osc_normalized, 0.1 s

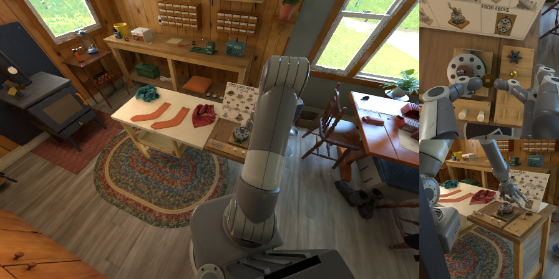R 590 -330 123, 36 -23 -91, -54 -84 0, 22, tips 0 -26 158, 30 101 173, 0 20 160, -30 100 174. Base. Camera 13 137 895, 59 -16 -79, -26 -97 0

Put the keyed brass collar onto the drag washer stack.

[0.076, 0.076, 0.044, 0.005, 0.002, -0.037, 0.91, 0.000, 0.000, 0.000, 0.000, 0.000, 0.000, 0.000, 0.000, 0.000, 0.000, 0.000, 0.000, 0.000, 0.000, 0.000]
